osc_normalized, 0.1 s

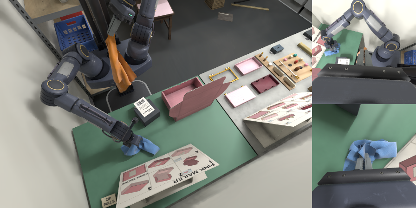R 609 -77 856, 10 19 -98, 74 64 20, 4. L 256 11 1300, 13 -70 -71, -98 -18 0, 2. Base. Camera 859 -40 1754, -42 16 -89, 41 91 -3

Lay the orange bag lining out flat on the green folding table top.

[0.038, 0.118, -0.003, 0.006, -0.003, 0.078, 0.89, 0.000, 0.000, 0.000, 0.000, 0.000, 0.000, 0.92, 0.000, 0.000, 0.000]
